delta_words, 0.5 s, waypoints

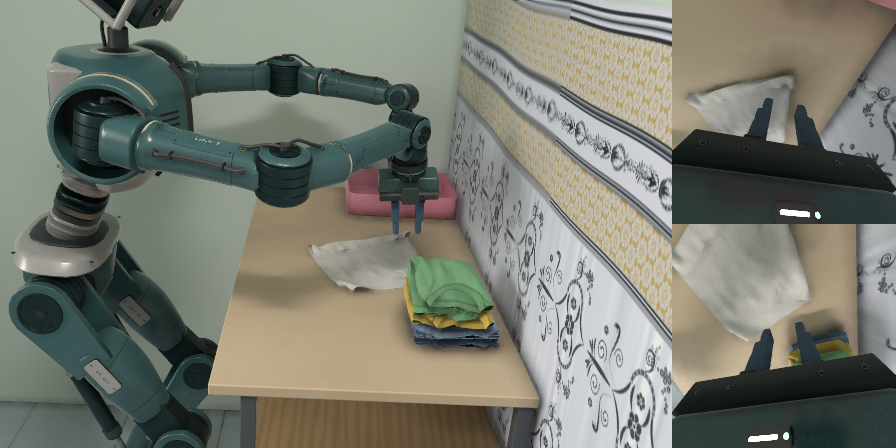R 170 511 1307, 9 98 20, 100 -9 1, 32. L 183 522 1572, 6 99 -15, 100 -6 1, 32. Base. Camera 646, 2 37 93, 100 -6 0

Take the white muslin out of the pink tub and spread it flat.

R left 45 up 40 near 42 tipaway 1 L left 24 up 32 away 29 tipaway 3 B500501500
